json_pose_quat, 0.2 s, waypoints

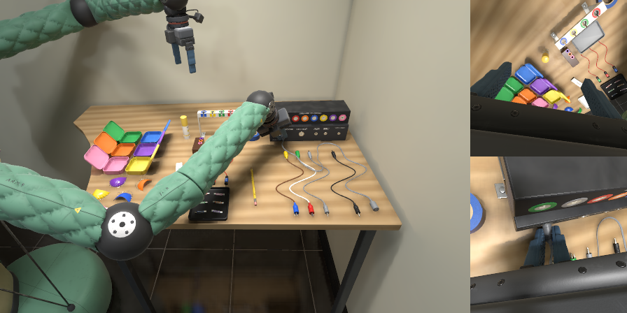R 1040 -400 43, 58 13 -80, 72 -54 43, 13. L 813 -141 286, 0 0 -100, 0 -100 0, 110. Camera 472 -1019 573, 41 69 -60, 84 -54 -5
{"right": {"position": [1.040, -0.400, 0.043], "rotation": [0.091, 0.824, 0.472, 0.300], "gripper": 0.013}, "left": {"position": [0.813, -0.141, 0.286], "rotation": [0.001, -1.000, 0.000, 0.001], "gripper": 0.110}}

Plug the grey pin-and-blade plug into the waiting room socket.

{"right": {"position": [1.040, -0.399, 0.044], "rotation": [0.095, 0.825, 0.469, 0.300], "gripper": 0.003}, "left": {"position": [0.814, -0.140, 0.285], "rotation": [0.001, -1.000, -0.001, 0.001]}}
